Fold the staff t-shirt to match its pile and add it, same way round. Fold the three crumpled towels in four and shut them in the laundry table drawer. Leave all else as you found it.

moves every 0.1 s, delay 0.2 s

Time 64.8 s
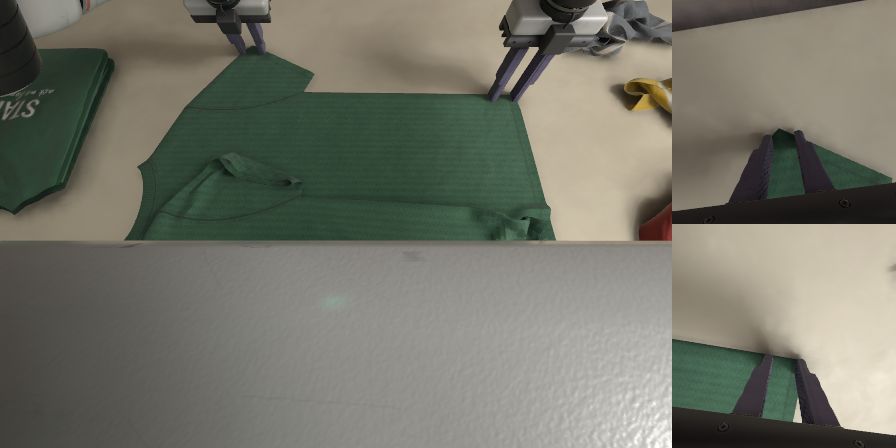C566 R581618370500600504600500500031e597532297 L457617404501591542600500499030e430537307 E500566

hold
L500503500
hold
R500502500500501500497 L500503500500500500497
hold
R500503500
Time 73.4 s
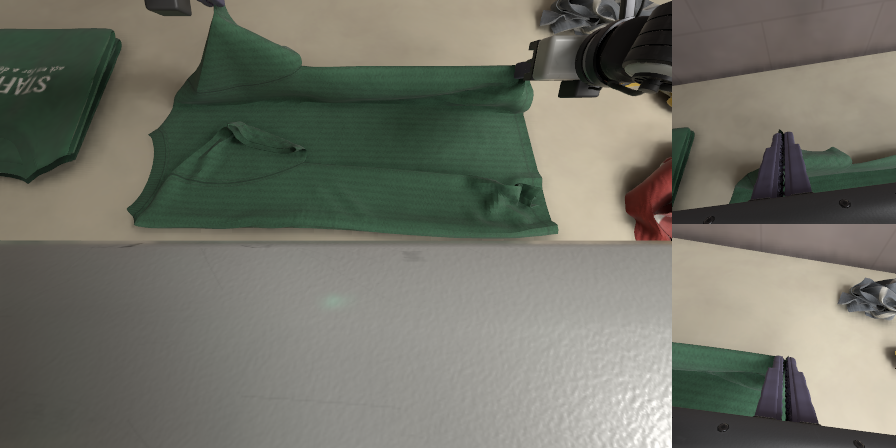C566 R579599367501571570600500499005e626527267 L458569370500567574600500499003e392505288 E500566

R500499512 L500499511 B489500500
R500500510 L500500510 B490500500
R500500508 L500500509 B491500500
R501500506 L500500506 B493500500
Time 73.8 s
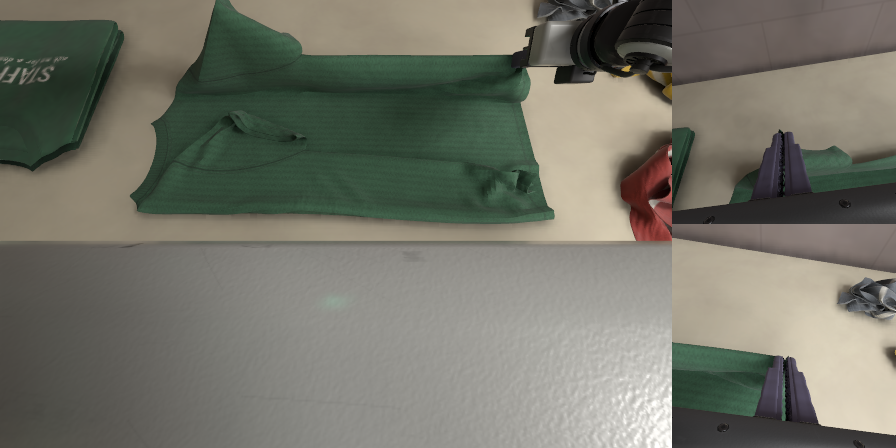C566 R579598373501571570600500499005e624526271 L458569375500567574600500499003e394504289 E500566

R500500504 L500500504 B496500500
R500501503
hold
R500500500
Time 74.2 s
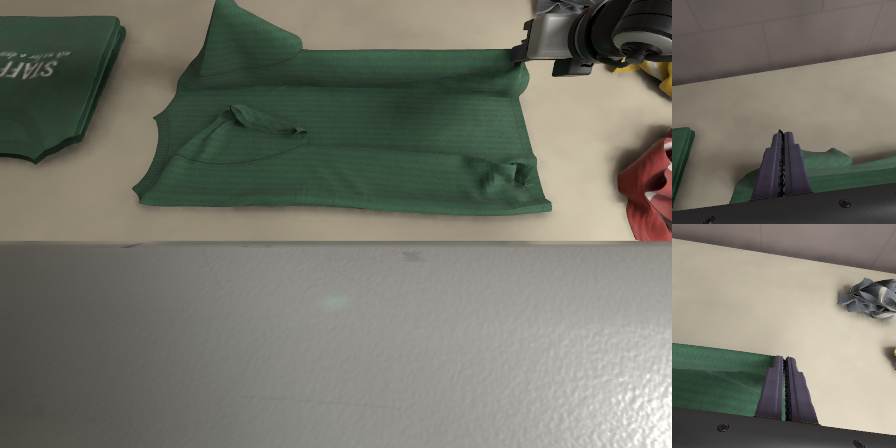C566 R579599376501571570600500499005e624526273 L458569378500567574600500499003e395505290 E500566

hold
hold
hold
hold
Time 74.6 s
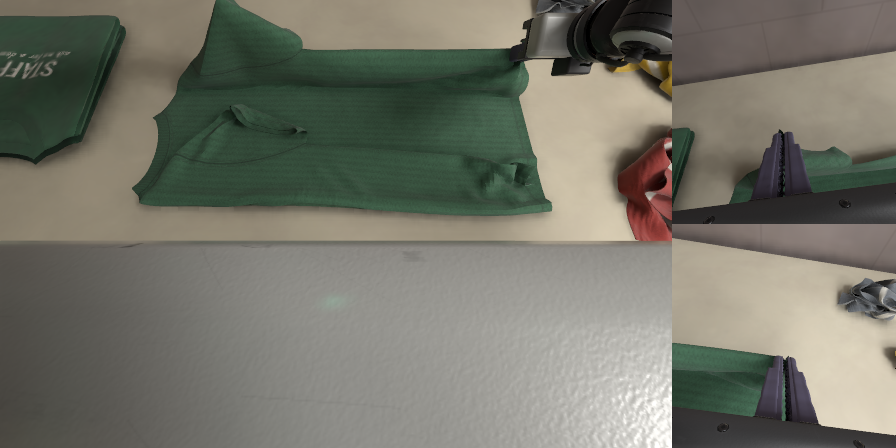C566 R579599376501571570600500499005e624526273 L458569377500567574600500499003e395505290 E500566

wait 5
R500501497502500500500 L500502491501500500500
R500501494504500500500 L499504481503500500500
R501501493504500500500 L499504477504500500500
R501500494504500500500 L499504478503500500500
R501501494504500500500 L499505479503499500500
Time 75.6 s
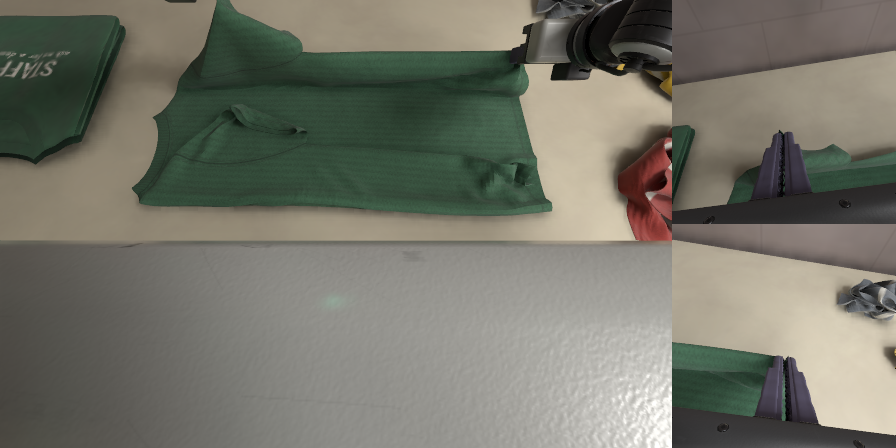C566 R579599374501569573600500499005e625528270 L458570372501565576600500499003e392506288 E500566

R501502493504500501500 L499506479503499500500e494502496
R500501494504500501500 L499509478502500500500e496502497
R500502494504500500500 L500512479502500500500
R500503494503500500500 L500515480
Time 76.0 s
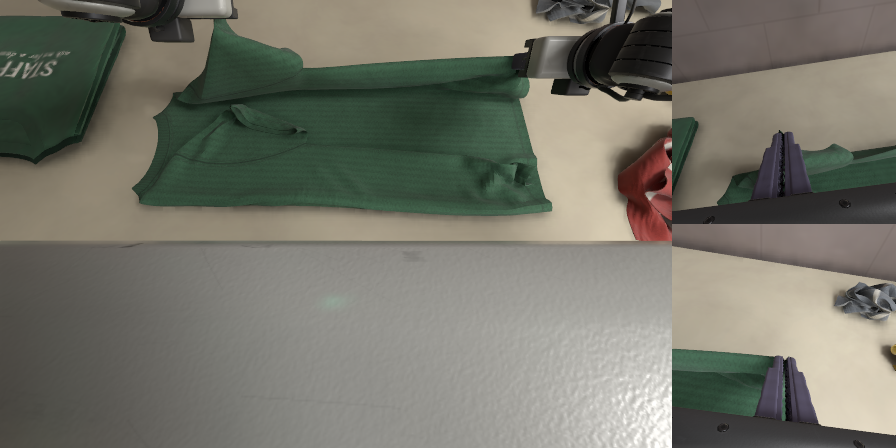C566 R580599371500564577600500499005e627530267 L457572362500561579600500500003e389508286 E500566

R500504494503500500500 L500516480501500500500
R500503495503500500500 L500515479501500500500
R500503494503500500500 L500515479501500500500
R499504495e503511493 L500518483501500501500e503509505
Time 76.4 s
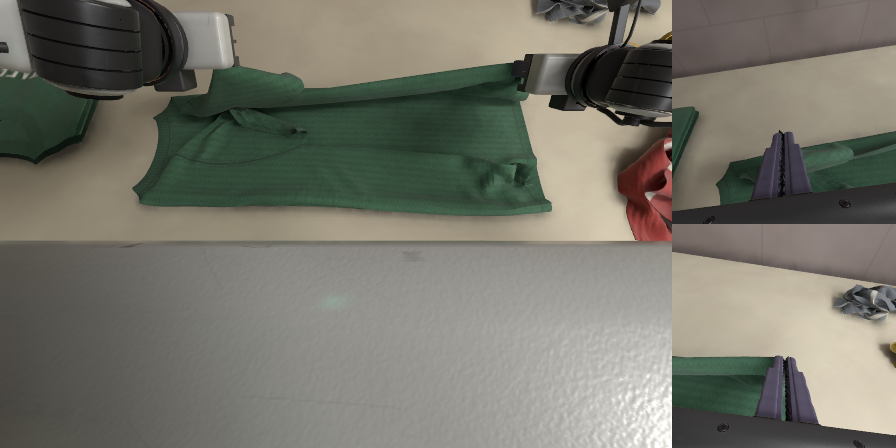C566 R580601368500560580600500499005e628532265 L457579353501559580600500499003e388512287 E500566

R498505496502499500500e503520491 L500520486e503510506
R495505498e502528489 L500517489501500500500e503510505
R496503498501499500500e500535486 L500515491
R501503497501500500500e499535483 L500514491
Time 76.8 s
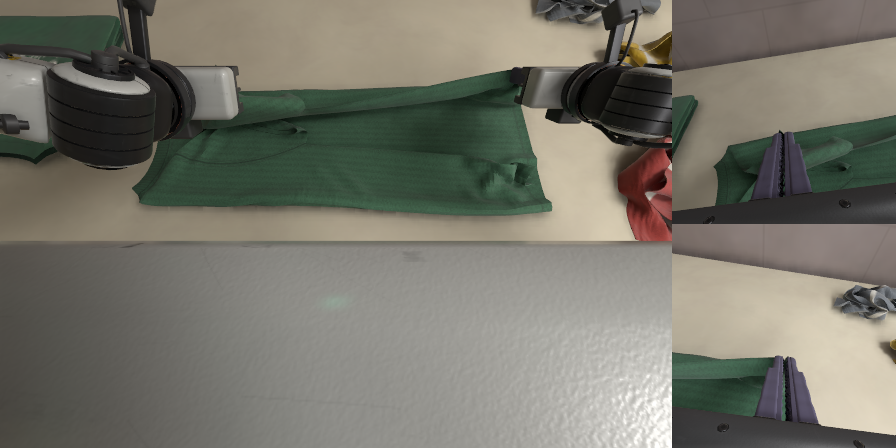C566 R579602366500558582600500500005e629540261 L457586346500558581600500499003e389517289 E500566

R499502499502499500500e496538483 L500514491
R497501499502499500500e491543482 L501514491
R504504497502501500500e488546478 L500516491e500519502
R506506497e484544478 L500520492e498525500
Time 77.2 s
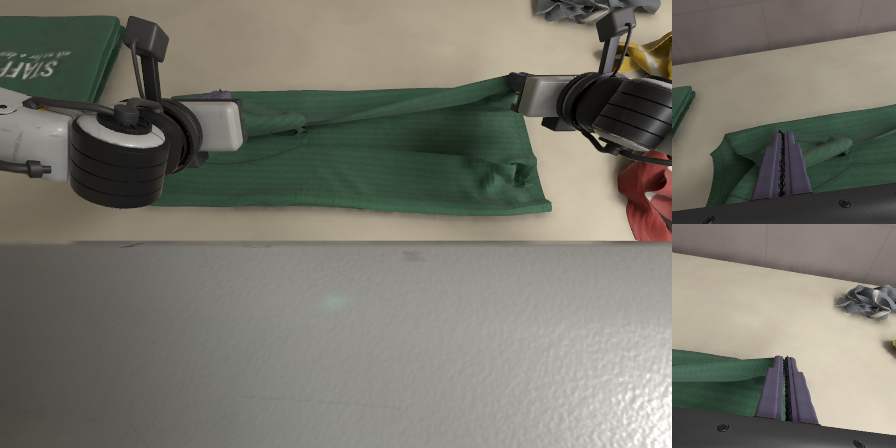C566 R578604366499557582600500502005e627557253 L457592342501558582600500499003e390521291 E500566

R504507498501502500500e480543481 L499524493499500500500
R502507499e474544483 L500525494498500500500
R503508498e472541484 L500523494498500500500e500518500
R503506498e482524489 L500513496e498514498
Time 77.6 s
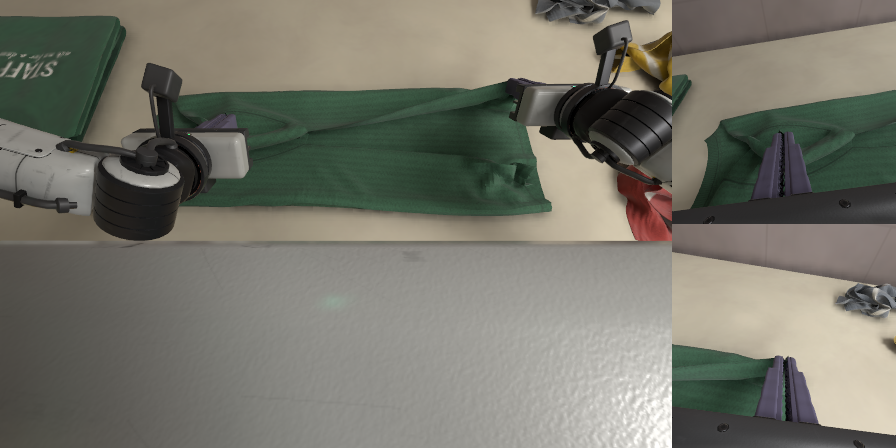C566 R579606364500556583600500500005e619576245 L457602339500559581600500499003e390530291 E500566

Re494508496 L500504499499500500500
L500500500
hold
hold
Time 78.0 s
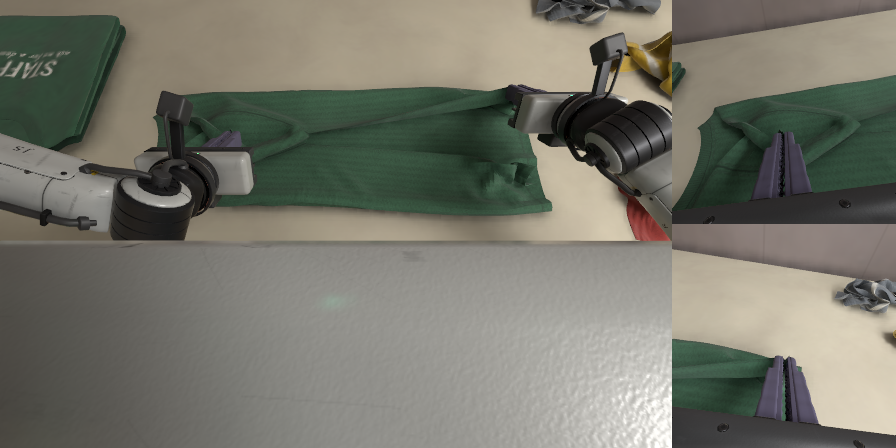C566 R580608364500556583600500500005e614582242 L457607337500560580600500500003e390534291 E500566

hold
hold
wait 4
R500498500 L499489506
R499497500 L499478513501500500500
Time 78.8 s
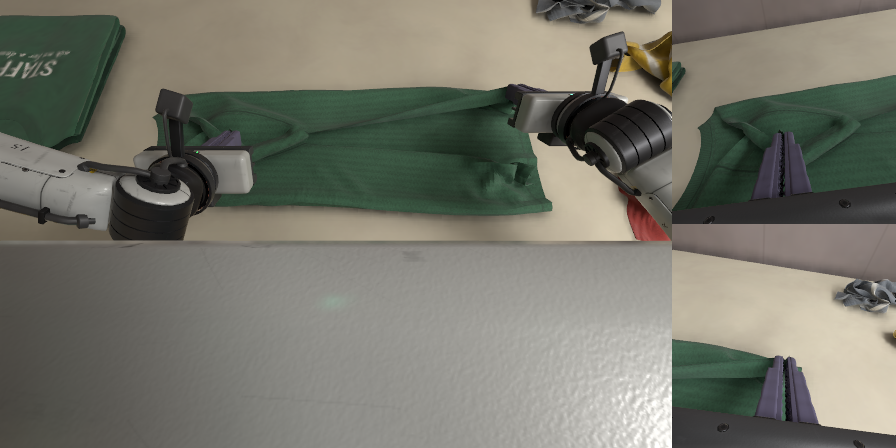C566 R580608364500555583600500500005e614582242 L457606337500560580600500500003e390533291 E500566

R499496500499500500500 L499474515
R499497501 L499475515e497480497
R499497501 L499475515
R499497500 L499474515501500500500
